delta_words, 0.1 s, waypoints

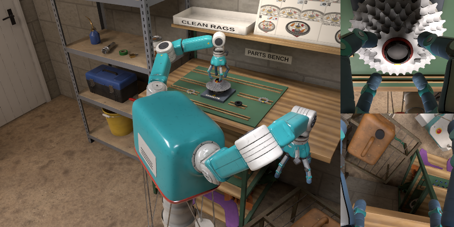R 377 821 850, 0 100 0, -44 0 90, 126, tips 0 -73 123, 72 0 123, 0 72 123, -72 0 123. L 207 837 1619, -1 100 -2, 99 1 15, 62, tips 0 38 123, 37 0 123, 0 -37 123, -37 0 123. Base. Camera 1824, -4 55 83, 100 7 0

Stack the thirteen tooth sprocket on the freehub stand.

R away 1 tipaway 0i500500500r500500500 L right 10 up 4 near 4 open 3t500501500i502500500m500498500r498500500 B500500500
